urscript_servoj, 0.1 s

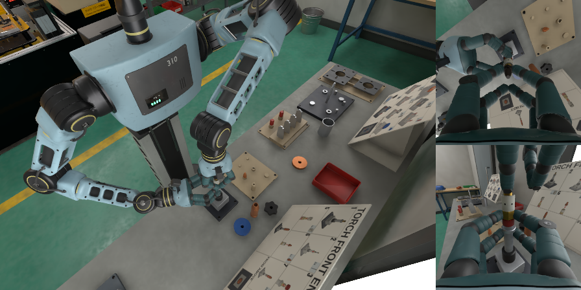R joints -27 39 -22 121 -44 25 152, 356 -49 139, 53 85 0, 85 -53 0, 10, tips 19 -13 130, 19 13 131, -19 14 131, -19 -13 131. L joints 122 1 -119 99 -59 61 144, 374 -53 207, 0 0 -100, 48 88 0, 10, tips 18 12 131, 19 -14 131, -19 -7 129, -19 7 129. Torso joints 762. Base. Camera 621 -243 782, -47 39 -79, 70 72 -6
servoj([-0.4699, 0.6820, -0.3926, 2.1076, -0.7599, 0.4289, 2.6570]) # right
rq_move(232) # right
set_thumb([0.019, -0.013, 0.130]) # right
set_index([0.019, 0.013, 0.131]) # right
set_middle([-0.019, 0.014, 0.131]) # right
set_ring([-0.019, -0.013, 0.131]) # right
servoj([2.1207, 0.0123, -2.0684, 1.7343, -1.0337, 1.0707, 2.5079]) # left
rq_move(231) # left
set_thumb([0.018, 0.012, 0.131]) # left
set_index([0.019, -0.014, 0.131]) # left
set_middle([-0.019, -0.007, 0.129]) # left
set_ring([-0.019, 0.007, 0.129]) # left
set_torso([0.762])
set_base([0.000, 0.000, 0.0000])

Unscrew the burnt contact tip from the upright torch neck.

servoj([-0.4734, 0.6885, -0.3905, 2.1122, -0.7608, 0.4259, 2.6586]) # right
rq_move(255) # right
set_thumb([0.019, 0.011, 0.119]) # right
set_index([0.019, -0.028, 0.099]) # right
set_middle([-0.019, -0.027, 0.100]) # right
set_ring([-0.019, 0.027, 0.098]) # right
servoj([2.0422, 0.0238, -1.9871, 1.7359, -1.1294, 1.1400, 1.9165]) # left
rq_move(208) # left
set_thumb([0.018, 0.019, 0.130]) # left
set_index([0.019, -0.022, 0.131]) # left
set_middle([-0.019, -0.015, 0.129]) # left
set_ring([-0.019, 0.015, 0.129]) # left
set_base([0.000, 0.000, -0.0001])
